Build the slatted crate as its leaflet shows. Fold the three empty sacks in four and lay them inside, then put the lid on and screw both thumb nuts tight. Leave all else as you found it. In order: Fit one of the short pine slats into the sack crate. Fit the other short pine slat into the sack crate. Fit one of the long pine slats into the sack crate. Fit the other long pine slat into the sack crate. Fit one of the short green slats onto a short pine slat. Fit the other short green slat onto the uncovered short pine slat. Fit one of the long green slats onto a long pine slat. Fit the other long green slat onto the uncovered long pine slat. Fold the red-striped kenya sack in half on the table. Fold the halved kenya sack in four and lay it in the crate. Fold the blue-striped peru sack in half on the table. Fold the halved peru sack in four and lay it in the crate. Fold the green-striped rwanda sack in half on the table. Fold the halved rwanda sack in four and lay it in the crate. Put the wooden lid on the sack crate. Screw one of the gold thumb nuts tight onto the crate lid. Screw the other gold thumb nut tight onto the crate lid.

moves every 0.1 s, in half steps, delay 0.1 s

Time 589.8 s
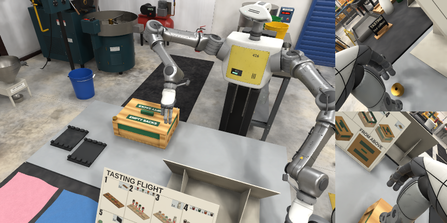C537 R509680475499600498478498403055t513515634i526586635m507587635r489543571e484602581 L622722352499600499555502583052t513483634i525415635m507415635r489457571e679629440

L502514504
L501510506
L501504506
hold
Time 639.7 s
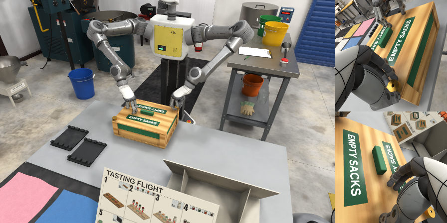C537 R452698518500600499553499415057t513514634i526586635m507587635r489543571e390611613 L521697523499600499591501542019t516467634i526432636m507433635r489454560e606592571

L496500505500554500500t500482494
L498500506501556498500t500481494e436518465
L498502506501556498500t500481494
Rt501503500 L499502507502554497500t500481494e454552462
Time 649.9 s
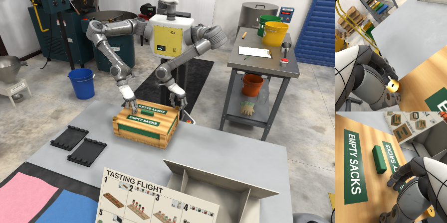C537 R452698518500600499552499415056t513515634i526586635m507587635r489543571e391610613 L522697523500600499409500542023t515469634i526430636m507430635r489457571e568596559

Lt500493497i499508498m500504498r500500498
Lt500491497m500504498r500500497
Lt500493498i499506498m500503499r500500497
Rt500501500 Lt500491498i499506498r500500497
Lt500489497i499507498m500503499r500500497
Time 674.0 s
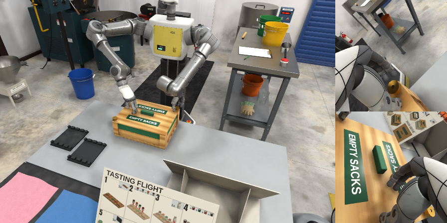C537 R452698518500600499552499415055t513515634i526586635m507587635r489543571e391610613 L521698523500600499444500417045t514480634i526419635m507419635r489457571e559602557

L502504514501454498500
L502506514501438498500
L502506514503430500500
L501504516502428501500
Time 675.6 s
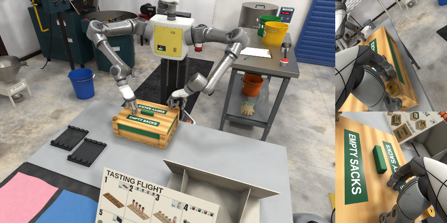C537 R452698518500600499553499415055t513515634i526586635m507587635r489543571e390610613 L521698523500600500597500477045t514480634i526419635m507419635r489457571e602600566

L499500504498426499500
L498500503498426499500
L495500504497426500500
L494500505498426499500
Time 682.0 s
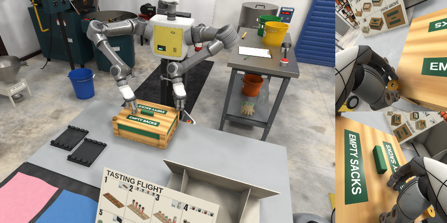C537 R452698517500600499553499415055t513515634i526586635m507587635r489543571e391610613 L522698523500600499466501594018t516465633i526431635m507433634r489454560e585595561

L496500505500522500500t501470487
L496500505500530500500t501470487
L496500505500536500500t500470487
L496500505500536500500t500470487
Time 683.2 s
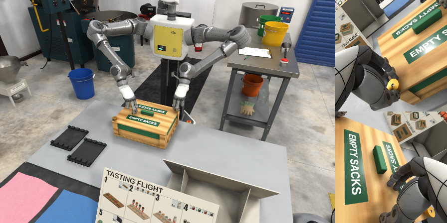C537 R452698517500600499553499415055t513515634i526586635m507587635r489543571e390610613 L522698523500600500532500595018t516465633i527431635m507433634r489454560e603598567

L496500505500514500500t500470487
Lt500470487
Lt500469487i496519493
Lt500469487
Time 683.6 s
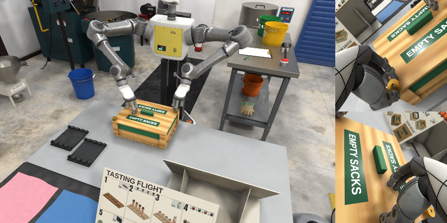C537 R452698517500600499552499415055t513515634i526586635m507587635r489543571e390610613 L522698523500600499542501591018t516465633i526431635m507433634r489454560e606598569

Lt500469487
L496500505500504500500t500469487
L496500505500512500500t500469487
L496500505501522498500t500469487
L496500505501530498500t499469487
Rt500501500 L496500505500534500500t499469487
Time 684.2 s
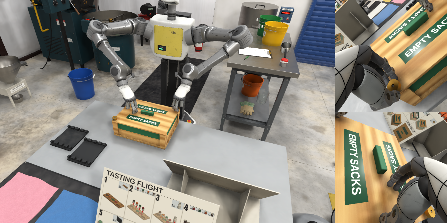C537 R452698517500600499553499415055t513515634i526586635m507587635r489543571e390610613 L522698522500600499550501587018t516466633i525431635m507433634r489454560e607598569

L496500505500536500500t499469487
L495500506500538500500t499469486
L495500506501536498500t499469486
L496500505501536498500t499469486
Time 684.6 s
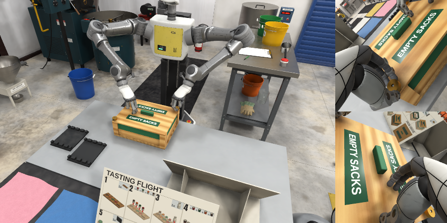C537 R452698517500600499553499415056t513515634i526586635m507587635r489543571e390610613 L522698522500600499570501571018t516466633i525431635m506433634r489454560e609597571

L495502506501536498500t499468486
L495502506500536500500t499468486
L495502506502536501500t499468486
L495502506503532500500t499468486
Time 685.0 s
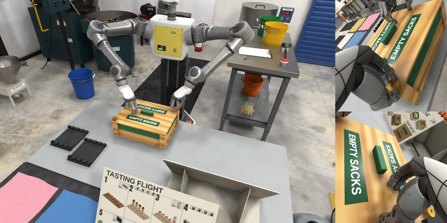C537 R452698517500600499553499415055t513515634i526586635m507587635r489543571e390610613 L522698522500600499586501551018t516466633i525431635m506433634r489454560e607593571

L495500506501524498500t498468486
L495500506501514498500t498468486
Rt500502500 Lt498467486m500510496
L497502508500502500500t498468486
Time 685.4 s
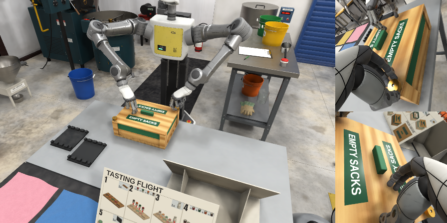C537 R452698517500600499553499415056t513514634i526586635m507587635r489543571e390610613 L522698522500600500593500535018t516466633i525430635m506434634r489454560e602588571

Lt498468486
Lt498469487
Lt498466485i498521492
L495502506501504498500t499461481i497523491m500513494
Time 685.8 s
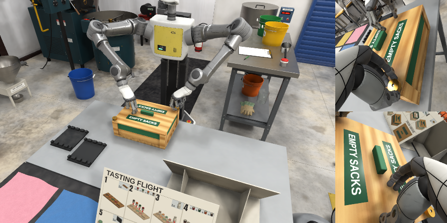C537 R452698517500600499553499415056t513514634i526586635m507587635r489543571e390610613 L522698522500600499594501535018t516466633i525430635m506434634r489454560e603588571

Rt500503500 L497502508501510498500t499461481
L497500508501516498500t500459480i496525490m500515493
L496500505500520500500t499460481i497526490m500514494
L496502505500522500500t499461481m500512495e452514473
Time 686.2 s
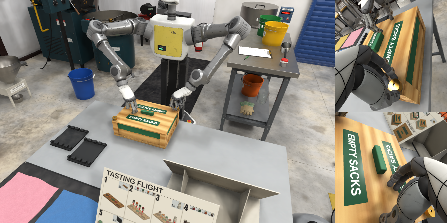C537 R452698518500600499553499415056t513514634i526586635m507587635r489543571e390610613 L522698522500600499596500527015t516465633i526430635m506437633r489454560e600586570

L498502506501524498500t498464483i495524490m500508496
Rt501504500 L498502506501524498500t497467486i495522492m501502499e456524471
L498502506501522498500t496471488i496520493m501500500
L499502507501520498500t495472489i497521493m501498501e464534472
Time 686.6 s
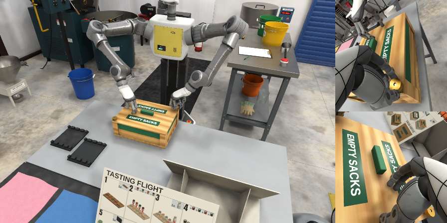C537 R452698518500600499552499415056t513514634i526586635m507587635r489543571e390610613 L521698522499600499600501510013t516464633i526430636m506441632r489454560e596585569

Rt501505500 L499502507501516498500t494475490i497519493m501498501
Lt494477491i497518494m501497501
Lt493479492i498518494m501496502
L498502506t493479493i497521493
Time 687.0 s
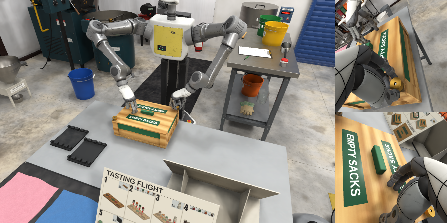C537 R452698518500600500552500415056t513514634i526586635m507587635r489543571e390610613 L522697522499600499600501501014t516464633i526429636m507440633r489454560e594585568

Rt501506499 Lt493479492
Lt495482493i497519494m500497501
Lt497492497i499508498m500499500
Rt501504500 Lt500501500i500499500
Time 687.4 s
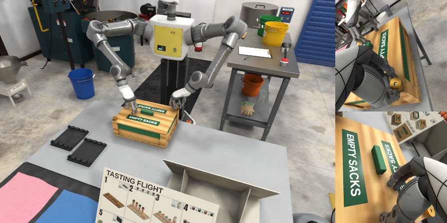C537 R452698518500600499552499415054t513517633i526586635m507587635r489543571e390610613 L522697522499600499600501501014t516464633i526429636m506440633r489454560e594585568

Rm499500501
Rt500502501 Li500499500m500498501
Lt500500499i500499500m500497501
Lt500502500i500498500m500495501
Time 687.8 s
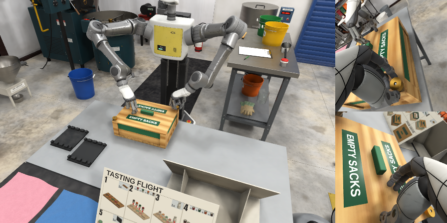C537 R452698517500600499553499415053t513517634i526586635m507586635r489543571e390610613 L521697522500600499600500501017t516466633i526427636m506440633r489454560e594585568

Rt500501500 Lt499506500i500495499m501488501r500501502
Lt498510501i500493499m501480502r500501506
Rt500501500 Lt498512501i500491500m501476502r500501506
Rt500499500m501500499 Li500495500m500488501r500501506
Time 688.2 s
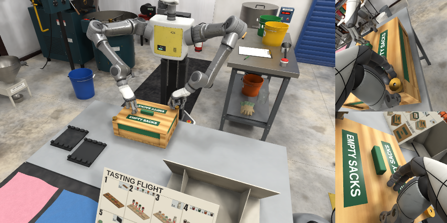C537 R452698518500600499553499415053t513517634i526586635m506587636r489543571e390610613 L521697523500600500600500500035t515473634i526420635m507424634r489455564e594585568

Li500499500m500497500r500501505
Lm500503500r500501504
Rt500498500
hold
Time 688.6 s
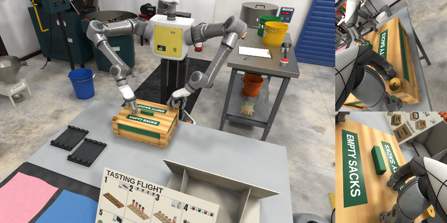C537 R452698517500600499553499415053t513517634i526586635m507587635r489543571e390610613 L521698523500600500600500501046t514480634i526418635m507418635r489456570e594585568

Rt500498500 L498502506r500500501
Rt500498500 L497502508e487542477
Rt500497500 L497502510
L497502510500500500500
hold
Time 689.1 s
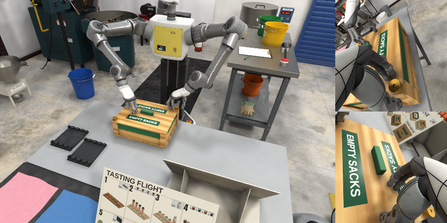C537 R452698517500600499553499415054t513516634i526586635m507587635r489543571e390611613 L521698523500600500600500501046t514480634i526418635m507418635r489456571e595586568

Rt499497501
hold
Rt499496501
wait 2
Rt499495500 L502500504
hold
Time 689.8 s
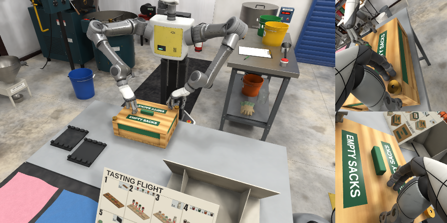C537 R453698517500600499553499415054t513516635i526586635m507587635r489543571e391610613 L521698524499600500600501500046t514480634i526418635m507418635r489456571e595586568

hold
Rt499495499 L500502503
hold
hold
L499502504501486498500e496538482
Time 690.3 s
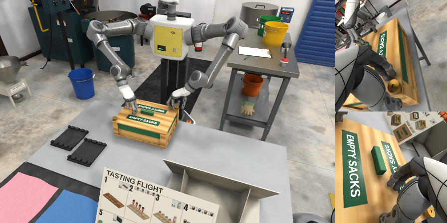C537 R452698517500600499552499415056t513514634i526586635m507587635r489543571e390611613 L521697524499600500600501500046t514480634i526418635m507418635r489456571e596586568

Rt500498500 L499502504501470498500
L499502504500452500500
Rt500499501 L499500504499438502500
L499500504498432499500
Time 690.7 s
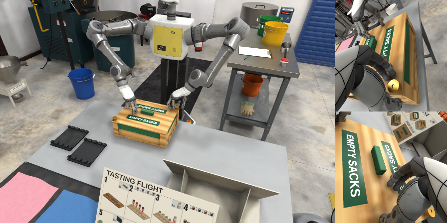C537 R452698517501600499552499415057t512513633i526586635m507587635r489543571e390611613 L521698524500600500599500515046t514480634i526418635m507418635r489456571e600587570

Rt500499501 L499502504498432499500
L498502503500432500500
L498504503500430500500e506558482
Rt500499500 L498502503498430499500
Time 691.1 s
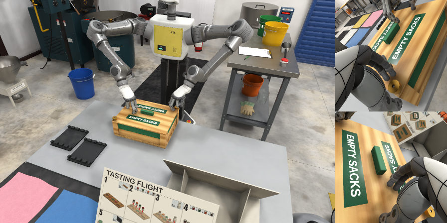C537 R452698518500600499553499415056t513514634i526586635m507587635r489543571e390611613 L521697524500600500577500564046t514480634i526418635m507418635r489456572e605591571

Rt500500499 L498504506500432500500
Rt500501500 L495502506500432500500
L495504506498430499500e444520467
L496504505500430497500e435512467
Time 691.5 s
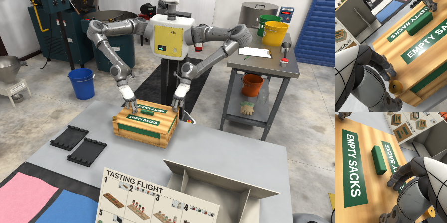C537 R452698518500600499552499415057t513514634i526586635m507587635r489543571e390611613 L521697524499600500536500593046t514480634i526418635m507418635r489456572e604597568

L496502505501432498500
Rt500501500 L496502505501432498500
L496502505500434497500e432516473
L495502506500444497500
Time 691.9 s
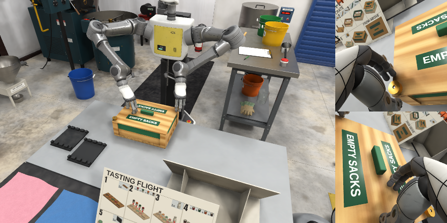C537 R452698518500600499552499415056t513514634i526586635m507587635r489543571e391611613 L522697524499600500487500599046t514480634i526418635m507418635r489456572e593597563

L494500505500460497500
Rt500502500 L495502506500478500500
hold
L499502504
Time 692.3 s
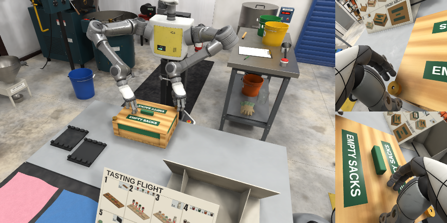C537 R452698518500600499552499415056t513514634i526586635m507587635r489543571e391610613 L521697524499600499458500591046t514480634i526418635m507418635r489456572e584597561

hold
Lt500498500i500502500m500501501
L494502505t501495500i500505500m500504500
Rt500503500 L491502508t501492500i500509500m500508500
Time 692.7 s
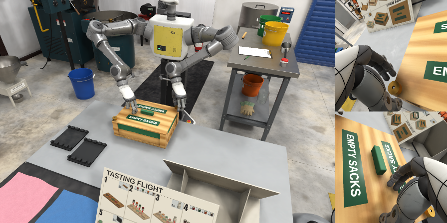C537 R452698518500600499552499415056t513514634i526586635m507587635r489543571e391610613 L521698524499600499457500590046t514480634i526418635m507418635r489456572e584597561

Lt502490500i500510500m500510500
Lt502489500i500511500m500511500
Lt501497500i500505500m500505500
Lt500502500i500505500m500505500
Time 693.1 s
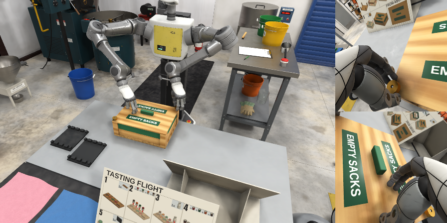C537 R452698518500600499552499415056t513514634i526586635m507587635r489543571e391610613 L521698524499600499457500590027t515471634i526428636m507427635r489456572e583597561

Lt501485496i498507498m499508497r500500498
Lt504467487i497515494m499515493r500500497
Rt501503500 Lt505458480i496520491m499520489r500500497
L496500505501504498500t503466486i498516494m499516492r500500497
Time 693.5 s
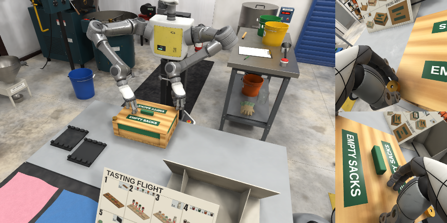C537 R452698518500600499552499415056t513514634i526586635m507587635r489543571e391610613 L520698524499600499458500591018t516467634i525434635m507432635r489456569e583597561

Rt501504500 L499500504501510498500t502475491i498512496m499513495r500500497
L499500504500516500500t502477491m499512495r500500497
L499500504500522500500t502476491r500500497e517514501
L499500504500524500500t502475490r500499497
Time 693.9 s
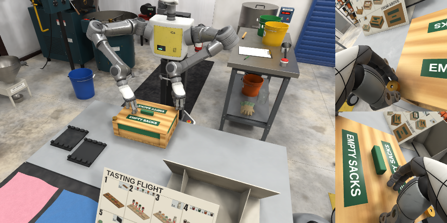C537 R452698518500600499552499415056t513515634i526586635m507587635r489543571e391610613 L520698524500600500465500594019t516467634i525433635m507432635r489456566e585597561

L499500504498524499500t502473490i499513495m499513494r500499497
L499500504500524500500t502474490r500499497
L498500503500524500500t501474490
L498500503500522500500t501473490i498515495r500499498
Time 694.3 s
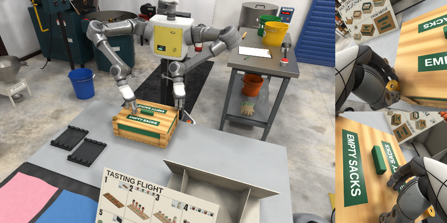C537 R452698518500600499552499415055t513515634i526586635m507587635r489543571e391610613 L521698524500600500481500598019t516467634i526432635m506432635r489455562e589597562

L496500505500516500500t501472489
Lt501472489m500511495r499498499
L494500505500504500500t501473489m500510495
Lt501474490
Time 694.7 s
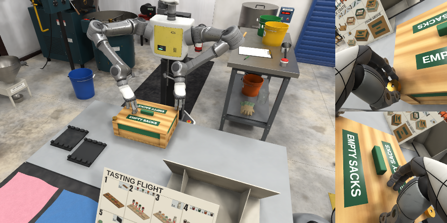C537 R453698518500600499553499415055t513515634i526586635m507587635r489543571e391610613 L521698524500600499490501599018t516466634i526432635m506434634r489454560e592597563

Lt501474490
L495500504t500475490
L495500504500506500500t500475490
L495500504501512498500t500475490
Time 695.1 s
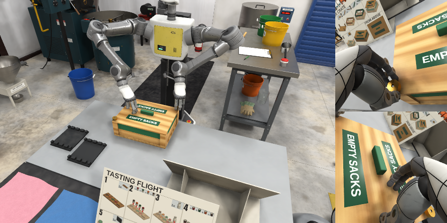C537 R452698518500600499553499415055t513515634i526586635m507587635r489543571e391610613 L521698524500600499491501600018t516467633i526432635m506434634r488453560e593597563

L494500505501520498500t500474490i497516494
L494500505500528500500t500473490e518512503
L494500505500530500500t500473490i497517494
L494500505500530500500t500473489
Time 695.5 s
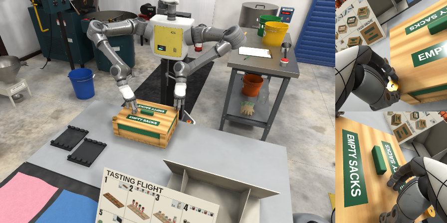C537 R452698518500600499552499415055t513515634i526586635m507587635r489543571e390610613 L521698524500600499506501600018t516466633i526431635m506435634r488453560e595597564

L494500505500530500500t500473489
L495500504500530500500t500473490
L495500504500526500500t499473490
L494500505500518500500t499473489m501509496
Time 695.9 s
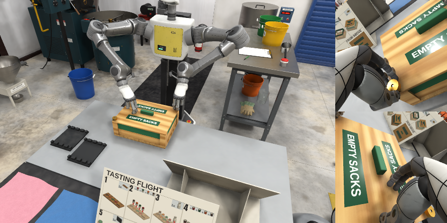C537 R452698518500600499552499415055t513515634i526586635m507587635r489543571e390611613 L521698524500600499526501597017t516466633i526432635m505435634r488453560e600597566

L494500505500510500500t499474489
Lt499474490
Lt499474490
Lt499474490
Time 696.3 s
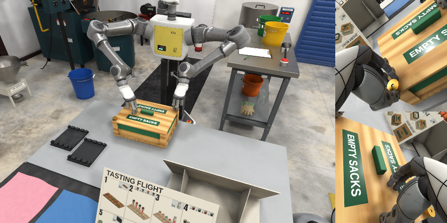C537 R452698518500600499552499415055t513515634i526586635m507587635r489543571e390611613 L521698524500600499531501595017t516466633i526432635m505435634r488453560e602598567

Lt499480493i497513495m501507497
Lt499493498i499505499m500502499
Lt500501500i501500500m500499500
Li501500500
